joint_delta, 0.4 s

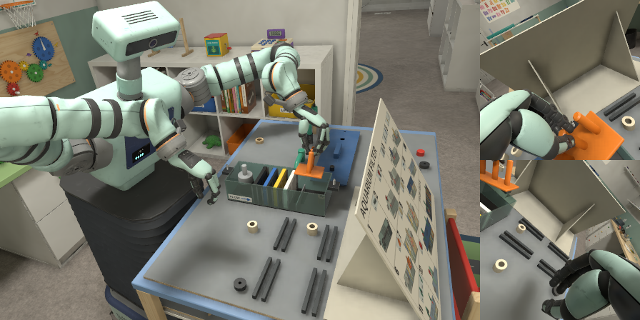R joints 153 74 -112 140 101 -79 121, 460 -132 920, 0 0 -100, 100 0 0, 17, tips 12 24 105, 20 54 105, 5 55 106. L joints 103 72 -65 116 92 -85 115, 594 126 920, 6 -33 -94, -98 -18 0, 3, tips 13 -30 104, 20 -44 105, 5 -48 105. Torso joints 97. Base. Camera 886 -554 1364, -52 68 -52, 83 55 -11

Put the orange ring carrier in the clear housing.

R500500500500500500500501t500501500m500499500 L459510507537408543484497t499489496i499503499m500509496 B500500500
